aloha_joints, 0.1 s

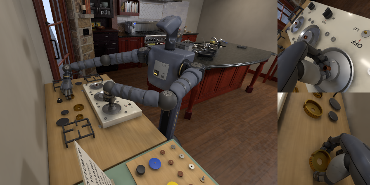R joints 68 52 -68 36 115 -73 -81, 610 -488 15, 0 0 -100, 57 82 0, 51, tips 15 12 124, 24 79 125, 6 78 125, -10 40 63, -21 39 58. L joints 81 12 -87 79 111 -66 -56, 471 -94 79, 0 0 -100, 45 89 0, 7, tips 14 -34 125, 24 -56 125, 6 -56 125, -10 -43 56, -22 -42 51. Torso joints 672. Base. Camera 885 586 645, -60 -62 -50, -74 67 5
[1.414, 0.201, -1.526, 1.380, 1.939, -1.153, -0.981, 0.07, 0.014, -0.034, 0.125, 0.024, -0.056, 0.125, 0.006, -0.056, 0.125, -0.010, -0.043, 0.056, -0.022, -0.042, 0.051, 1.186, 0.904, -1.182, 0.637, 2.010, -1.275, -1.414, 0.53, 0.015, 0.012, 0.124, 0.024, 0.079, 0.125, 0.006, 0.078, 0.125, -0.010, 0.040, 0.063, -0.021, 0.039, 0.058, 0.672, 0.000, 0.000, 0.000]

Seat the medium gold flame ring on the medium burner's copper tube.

[1.412, 0.203, -1.527, 1.381, 1.939, -1.153, -0.981, 0.00, 0.014, -0.036, 0.124, 0.024, -0.055, 0.125, 0.006, -0.055, 0.124, -0.010, -0.043, 0.056, -0.022, -0.042, 0.051, 1.196, 0.928, -1.181, 0.693, 2.001, -1.278, -1.376, 0.37, 0.016, 0.030, 0.122, 0.023, 0.069, 0.124, 0.006, 0.067, 0.123, -0.010, 0.040, 0.061, -0.020, 0.039, 0.056, 0.672, 0.000, 0.000, 0.000]
